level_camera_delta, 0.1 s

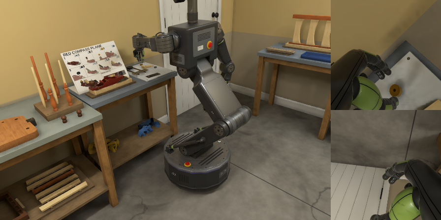R 302 1009 1934, -11 -4 99, -20 98 2, 70, tips 15 5 124, 24 89 125, 6 90 126, -10 40 66, -22 39 60. L -251 630 2082, 0 100 -2, 54 -1 -84, 42, tips 15 -19 125, 24 -75 126, 6 -76 126, -10 -41 66, -22 -39 59. Base. Camera 1443, -3 48 88, 100 7 0

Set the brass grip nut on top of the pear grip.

R500500500500500500499t500500500i500500500m500500500r500500500l500500500 L499509502500500500501t500500500i500500500r500500500l500500500 B500500500
